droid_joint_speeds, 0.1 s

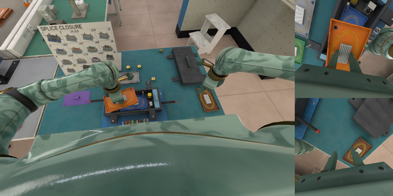R joints 69 74 -89 127 96 -90 31, 335 -324 146, 1 0 -100, 77 -64 1, 42. L joints 56 35 -77 123 101 -122 49, 326 115 135, 0 0 -100, -97 -25 0, 31. Torso joints 401. Base. Camera 105 -6 614, 40 -4 -92, -10 -99 0

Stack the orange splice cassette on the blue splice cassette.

[-0.01, -0.01, -0.01, -0.01, -0.02, 0.01, 0.00, 0.62, -0.05, -0.32, 0.04, -0.18, 0.04, -0.19, 0.19, 0.81, 0.005, 0.000, 0.000, 0.00]
